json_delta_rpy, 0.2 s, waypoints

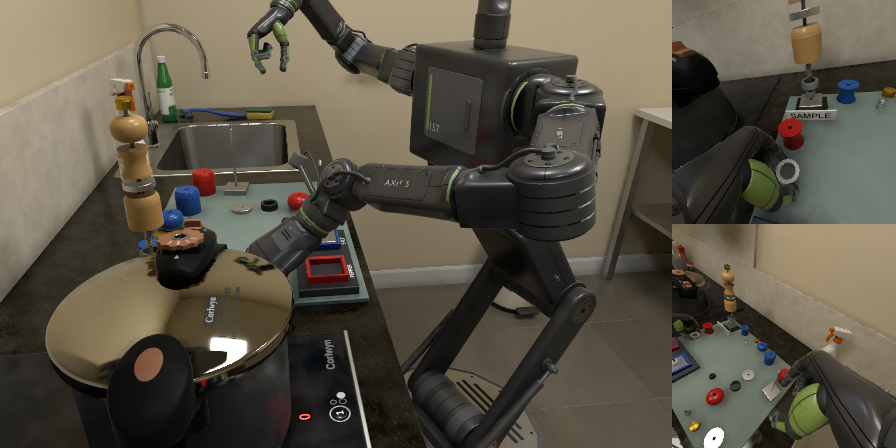R 334 -367 292, -2 36 -93, 100 1 -2, 20, tips 15 22 124, 15 71 126, 7 43 74, -10 40 66, -21 39 60. L 533 93 27, 7 -37 -92, -98 -19 0, 19, tips 15 -25 125, 15 -73 125, 6 -43 74, -10 -40 66, -21 -39 60. Base. Camera 747 791 487, -40 -80 -44, -89 45 0

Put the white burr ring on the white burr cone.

{"right": {"rotation": {"roll": 0.0, "pitch": -0.1, "yaw": 0.1}, "thumb": {"thumb_x": 0.1, "thumb_y": -0.6, "thumb_z": 0.1}, "index": {"index_x": 0.0, "index_y": -0.3, "index_z": 0.0}, "middle": {"middle_x": 0.0, "middle_y": 0.1, "middle_z": -0.1}, "little": {"little_x": -0.6, "little_y": 0.0, "little_z": 0.1}}, "left": {"position": {"x": 0.1, "y": 0.1, "z": -0.1}, "grip": 0.03, "thumb": {"thumb_x": 2.0, "thumb_y": -21.0, "thumb_z": -7.0}, "index": {"index_x": 3.0, "index_y": 24.0, "index_z": -7.0}, "middle": {"middle_x": 0.0, "middle_y": 0.0, "middle_z": -3.0}, "ring": {"ring_x": 0.0, "ring_y": 0.0, "ring_z": -3.0}, "little": {"little_x": 1.0, "little_y": 0.0, "little_z": -3.0}}, "base": {"forward": 0.2, "left": 0.2, "turn_left": 0.0}}
